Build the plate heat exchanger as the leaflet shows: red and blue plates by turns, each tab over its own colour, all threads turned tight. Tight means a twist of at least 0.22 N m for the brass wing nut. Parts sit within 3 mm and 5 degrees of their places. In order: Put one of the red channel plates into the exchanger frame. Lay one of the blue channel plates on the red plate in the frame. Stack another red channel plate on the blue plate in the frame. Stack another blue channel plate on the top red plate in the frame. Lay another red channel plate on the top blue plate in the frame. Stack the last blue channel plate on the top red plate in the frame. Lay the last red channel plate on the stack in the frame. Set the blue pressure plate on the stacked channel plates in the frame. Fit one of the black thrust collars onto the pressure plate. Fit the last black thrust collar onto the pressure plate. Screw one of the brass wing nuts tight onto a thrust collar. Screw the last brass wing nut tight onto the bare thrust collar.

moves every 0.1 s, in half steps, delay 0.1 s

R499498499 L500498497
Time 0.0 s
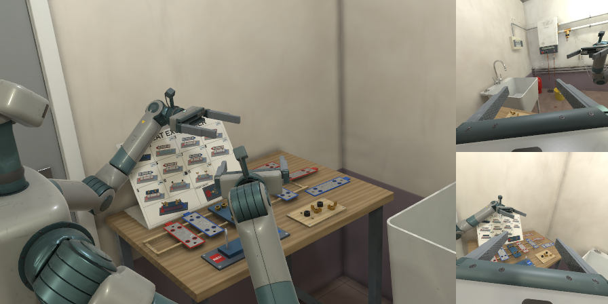C522 R504627544506512599600498494128e508693437 L488634631585507447447499415128e378675619

R500494497 L499494499
R500486497e500490500 L497486497e504488499
R499476496e499478499 L497474497e503476500
R497462497e497466500 L499460496e504462499
R497450497e499454501 L499448496e506450500
R499436499e504442504 L499436496e507440502
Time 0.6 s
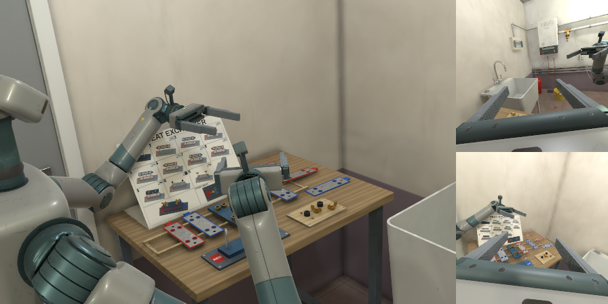C522 R504624543506512599600498494128e508690437 L488631632585507447447499415128e378672619

R500432497e506438506 L499432499e506436503
R500436497e503440503 L499436499e504438502
R499438496e501442501 L499438499e504440502
R497442497e500446500 L499442496e504444499
R497444497e500446500 L499442496e506444500
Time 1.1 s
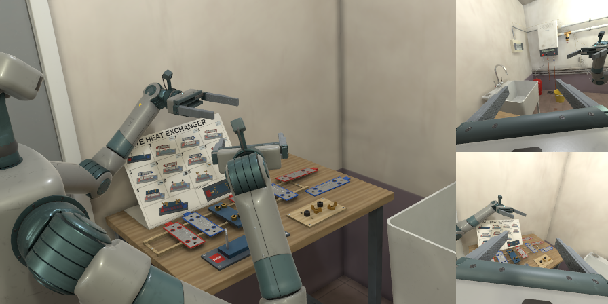C522 R504611544506512599600498494128e509677437 L488618632585507447447499415128e378660620

R499446499e497450500 L499446496e504446499
R499444499e497448500 L500444497e504444499
R500442497e497446500 L500444497e504442499
R499442496e497446500 L499442499e504442499
R499442496e499446499 L497442497e504442499
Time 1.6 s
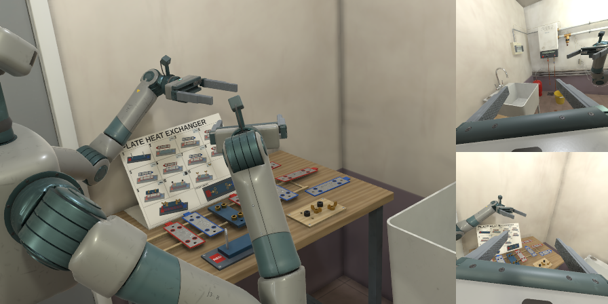C522 R504600544506512599600498494128e509666437 L488607631585507447447499415128e378649620

R497440497e500444500 L497440497e506442500
R499442499e500446500 L499440496e506442500
R499442499e499446501 L500442497e506442500
R500442497e499446501 L500442497e506442500
R499444496e497446500 L497442497e504442499
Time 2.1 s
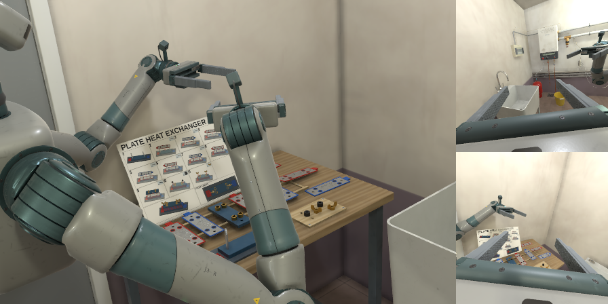C522 R504588544506512599600498494128e509654437 L488595631585507447447499415128e379637620

R499444496e497448497 L497444497e504442499
R497450497e493452496 L497448497e503446497
R497458497e492460494 L499458496e503454497
R497472497e493474496 L499472496e503468497
L500484497
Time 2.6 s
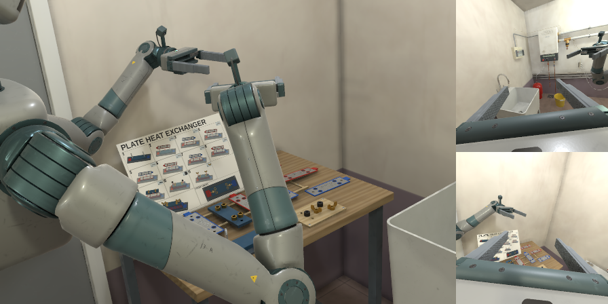C522 R504578544506512599600498494128e508644437 L488584632585507447447499415128e378626619

hold
hold
R500496497
hold
hold
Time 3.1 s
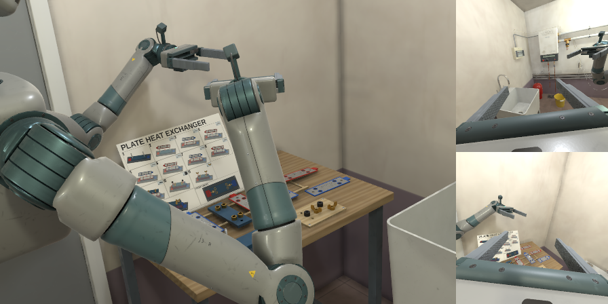C522 R504576544506512599600498494128e508642437 L488583632585507447447499415128e378624619

B501498500
B506489500
B514476500
B521464501
B526456501
B527452500
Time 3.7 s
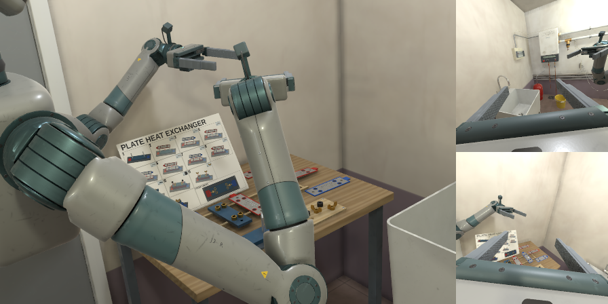C522 R512576540506512599600497494128e517642432 L496583628585507447447499415128e388624615

B525455500
B520464501
B514476501
B506490500
B502497503
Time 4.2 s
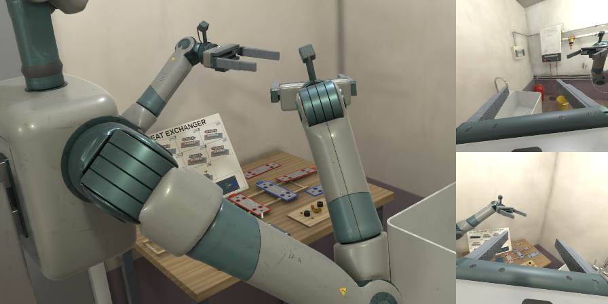C522 R538577528506512599600498495128e540642423 L521583617585508448447499415128e410625605

B502497508
B505491514
B508486520
B511481526
B514477532
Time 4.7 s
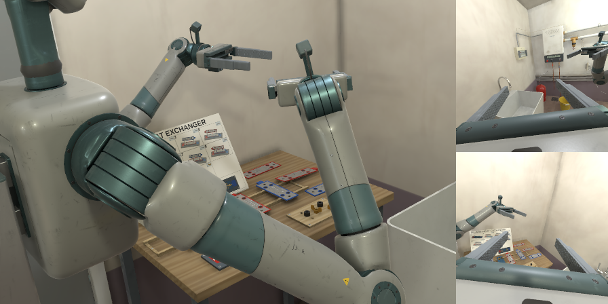C522 R536576534502512599600497499128e545642426 L516583621587507451451499413128e408624603

B516474538
B518472544
B520469549
L497498497 B522465554
B524462559
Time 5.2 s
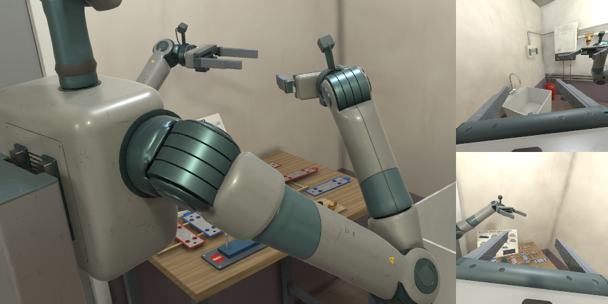C522 R540576546487512598599498514128e564642442 L507583630593507465465499406128e402624596

B527459563
B529456567
B530454570
B531453574
B533451577
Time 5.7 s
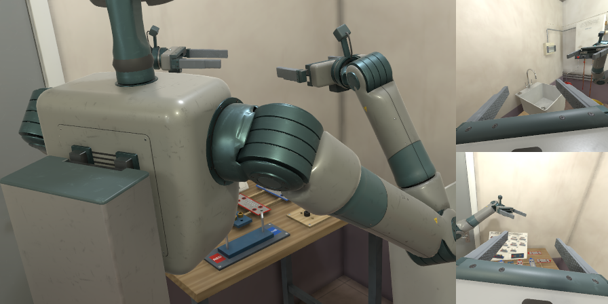C522 R540576565466512593594498535128e589642473 L490583639599507486486499401128e394624582

B534449579
B535448581
B536447583
B536447584
B536446584
